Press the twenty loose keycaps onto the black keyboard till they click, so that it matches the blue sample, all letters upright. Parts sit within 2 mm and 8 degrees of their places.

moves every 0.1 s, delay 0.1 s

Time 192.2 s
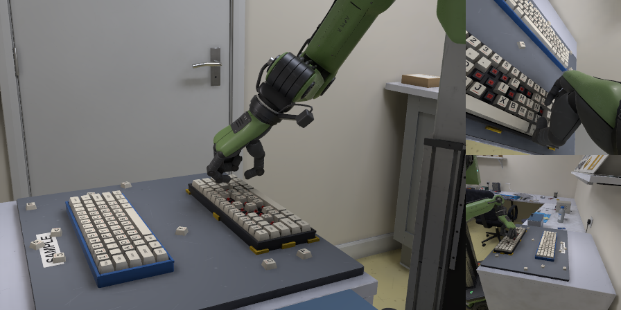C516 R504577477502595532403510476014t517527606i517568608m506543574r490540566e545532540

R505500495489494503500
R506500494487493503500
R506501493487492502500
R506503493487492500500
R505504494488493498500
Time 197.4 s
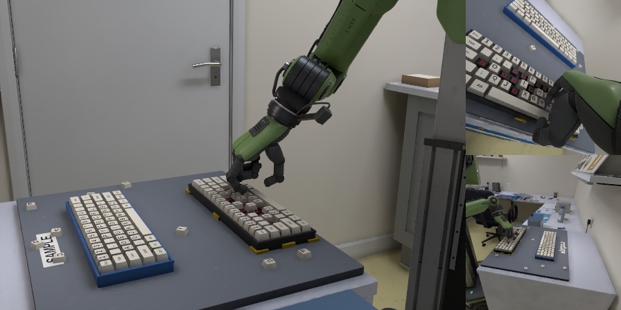C516 R512578473508598520403512479017t517527606i516574613m506543574r490540566e551535540

Ri501493495
Ri501494496
R500500500
R500500500
R503502501500498500500
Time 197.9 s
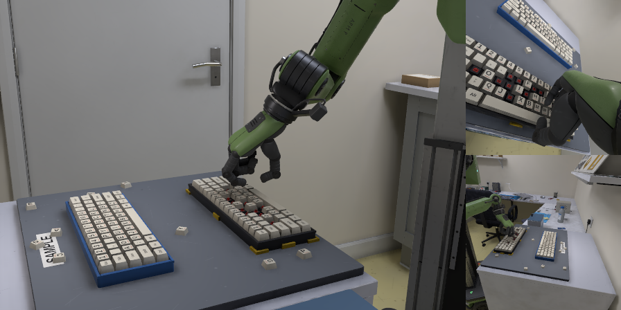C516 R511577473508597521403512481014t517527606i517567608m506543574r490540566e551535539

R506504502499497500500
R507505502498497499500
R506505502
R504505501498499499500
R501504500
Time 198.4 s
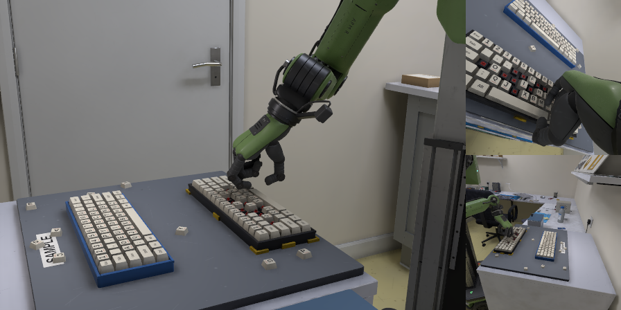C516 R514579474509598520403513478014t517527606i517567608m506543574r490540566e553533542

R500503500
R500504500
R500506500499499500500
R500507501499498500500
R500508501
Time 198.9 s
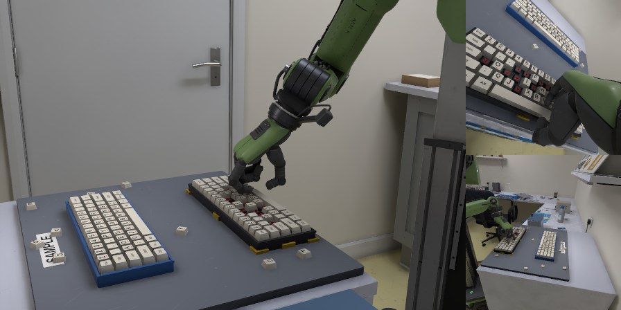C516 R514581474508598518404513476013t517527606i517567607m506543574r490540566e554533543

R501510501500499499500
R501509501
Ri499501504
Ri499501505
Ri499502506
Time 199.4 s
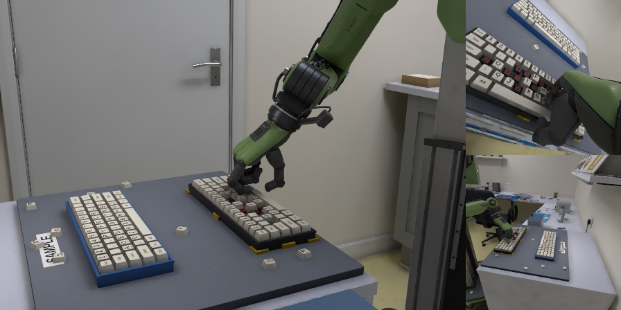C516 R513582474507598516404511475012t517527606i518566605m506543574r490540566e553532544

hold
R500509501i499503506
R499509500502501498500i499504506
hold
Ri498506506
R503509501501499498500i498507507
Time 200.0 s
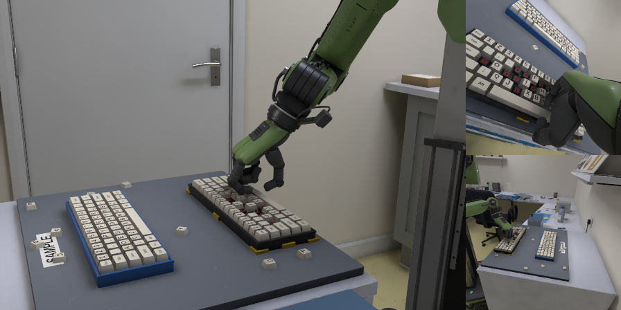C516 R513581473507598516404511475012t517527606i518564606m506543574r490540566e553532544

R505509502501498498500i498508507
R505510502
Ri498507506
R501511499
R499511498i499505505
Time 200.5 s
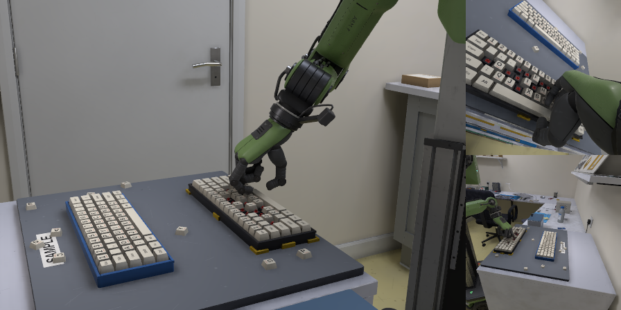C516 R514581474507599516404511474013t517527606i517567608m506543574r490540566e553531545

hold
hold
R500511501502501498500
R500511504503501498500i498508505
R500511504503501498500
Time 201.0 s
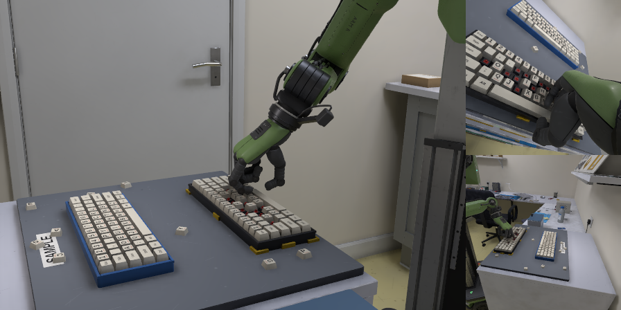C516 R513581474507598516404511475012t517527606i517565608m506543574r490540566e553531544

hold
R501511503
R501509501i498510505
R501502501503501498500
R501495500503503498500
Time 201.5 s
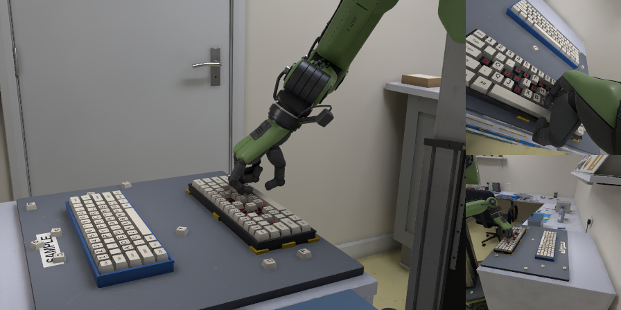C516 R514581474507598517404511475013t517527606i517568609m506543574r490540566e553532544

R496490498504504499500
R492488496504505500500
R494492497i501495497
R498497498501501500500i501493496
Ri501494496
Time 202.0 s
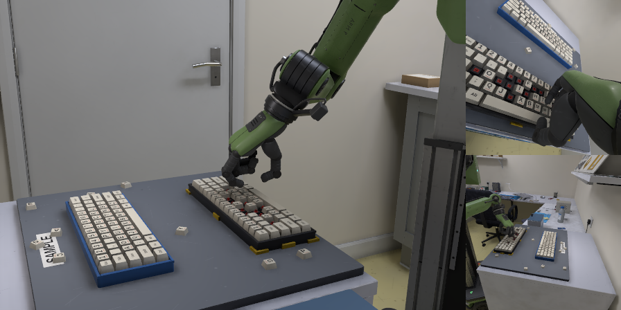C516 R511577473508597521402512482015t517527606i517570610m506543574r490540566e551535539

hold
hold
hold
R493500501500504501500
R486500502499509502500
R480499503499514503500
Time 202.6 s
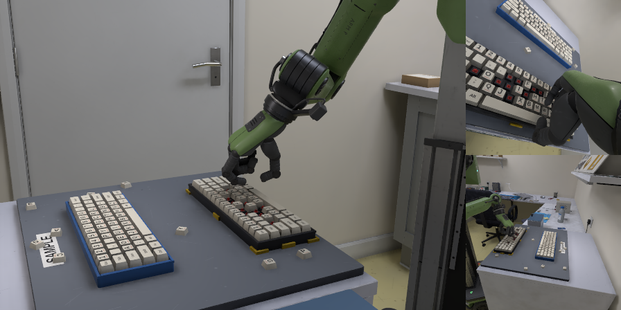C516 R509577473508597521402511486014t517527606i517568608m506543574r490540566e549535538

R477499504498516504500
R475499505498518505500
R475498505498518505500
R475497505498518505500
R475497506498518506500
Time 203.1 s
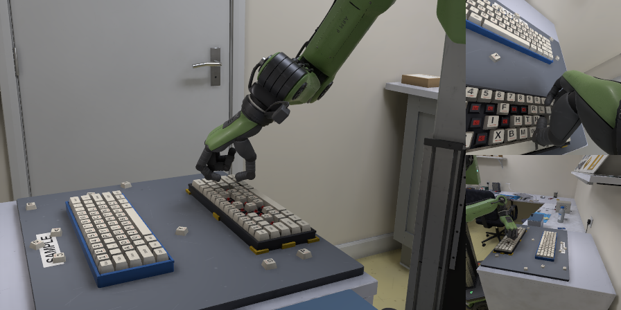C516 R497576475506599515401504517014t517527606i517568608m506543574r490540566e541535533

R475498507498518506500
R476498507497518506500
R476497506497518506500
R476497506498518506500
R476497507498518506500
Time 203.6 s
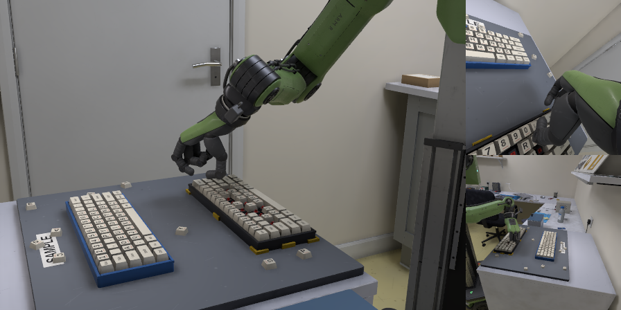C516 R483575477500600509413496549014t517527606i517568608m506543574r490540566e534534529

R476498507497518506500
R476498507497518506500
R477498506497518506500
R477498507497518506500
R477499507497518505500
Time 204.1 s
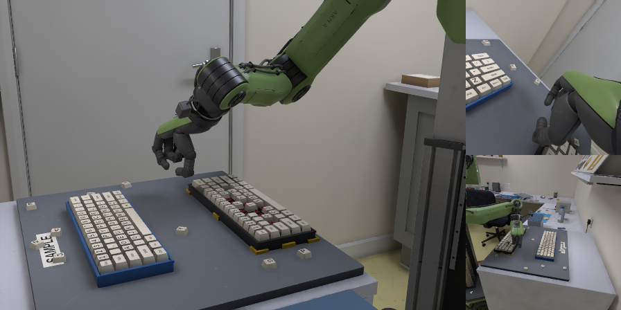C516 R470574480492600505435491576014t517527606i517568608m506543574r490540566e528534522

R478499507497518505500
R479500507497518505500
R479500508497518506500
R479501508497518505500
R480501507497518505500
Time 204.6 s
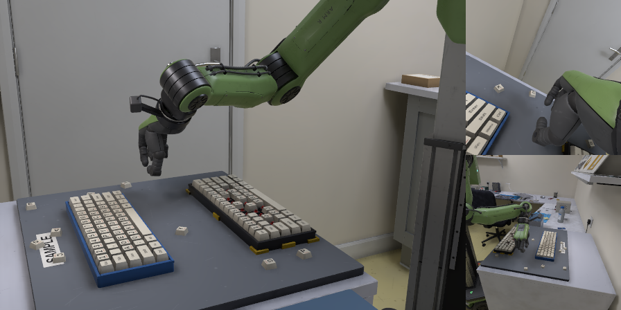C516 R458574484483599503465491593014t517527606i517568608m506543574r490540566e522533514

R481501507497519504500
R483502507498519504500
R485502507498518504500
R486502507498518504500
R488502507498519503500
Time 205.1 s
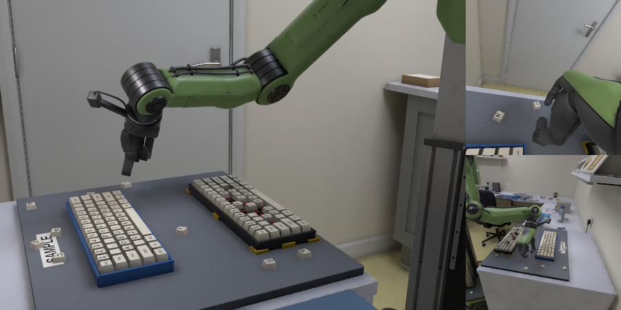C516 R448576487478597505500495600014t517527606i517568608m506543574r490540566e516530504

R490503507499519502500
R493503506499519502500
R495503506499519501500
R498504505500518501500
R500504505500519500500
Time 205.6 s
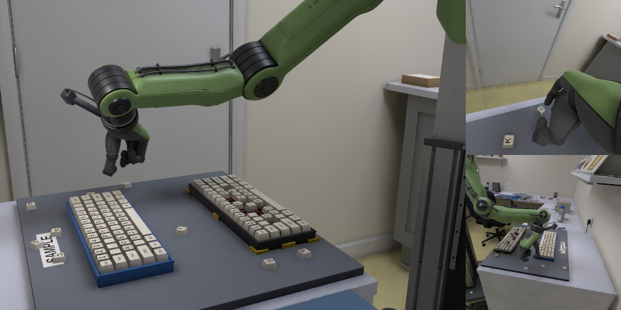C516 R443577491478597511536497593014t517527606i517568608m506543574r490540566e510525494

R502504505501519500500
R505503504501518500500
R507503504502517499500
R507502503502515499500
R507501502502512499500
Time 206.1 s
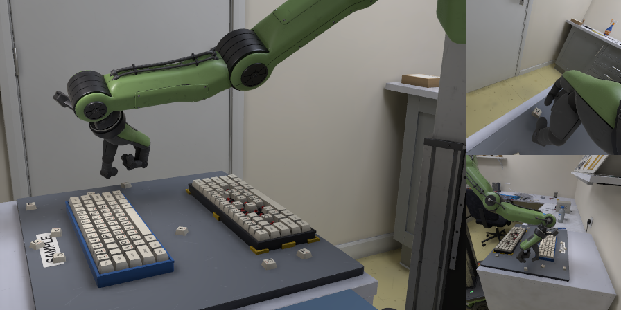C516 R446580494484597520565495576014t517527606i517568608m506543574r490540566e505519485

R505500501501507499500
R502500500
hold
hold
R498505504499500500500
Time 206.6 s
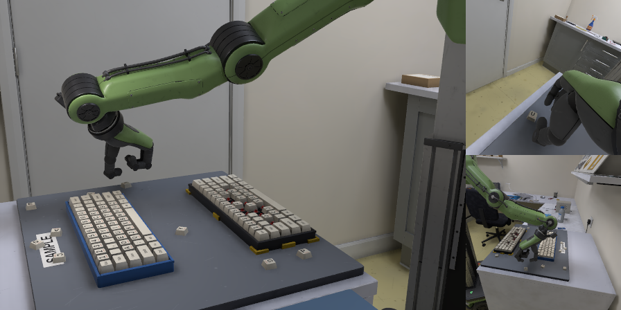C516 R447580494486597522571494570014t517527606i517568608m506543574r490540566e504517484

R497510507498501501500
R496512509
R497513508498501502500
R498512505498501502500
R499510502498500501500
